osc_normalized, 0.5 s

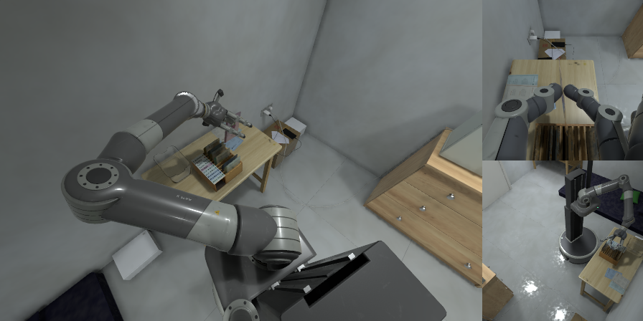R 628 -149 337, 22 -73 -65, -97 -25 -5, 1, tips 0 -12 177, 30 120 162, 0 12 180, -30 117 163. Base. Head -28 55. Camera 4 123 932, 51 -27 -82, -47 -88 0

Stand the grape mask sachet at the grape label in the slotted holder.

[-0.135, 0.432, -0.046, 0.035, 0.022, -0.093, 1.00, 0.000, 0.000, 0.000, 0.000, 0.000, 0.000, 0.000, 0.000, 0.000, 0.000, 0.000, 0.000, 0.000, 0.000, 0.000, 0.000, 0.000]
